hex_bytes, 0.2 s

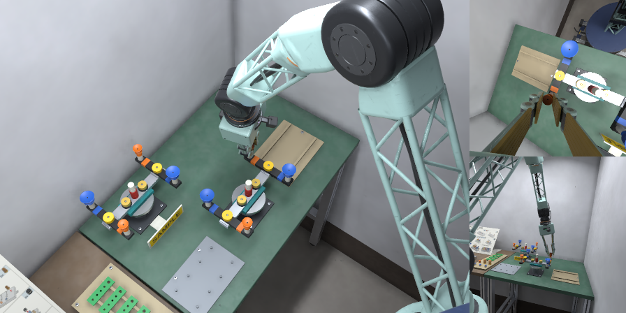R 26 1143 789, 9 97 24, -36 26 -90, 26. Base. Camera 1312, -1 84 55, 100 1 0

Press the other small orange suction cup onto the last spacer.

7FB8067FD800800800BF9800800800
